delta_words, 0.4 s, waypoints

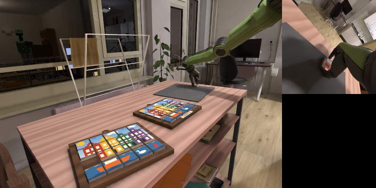R 424 312 1243, 20 97 -16, 65 0 76, 33, tips 15 13 124, 15 80 125, 7 44 74, -10 41 66. Base. Camera 335, -1 29 96, 100 5 0

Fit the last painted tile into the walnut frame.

R right 0 tipaway 0 close 23t500514499i501486499m500500497r500500497 B500500500
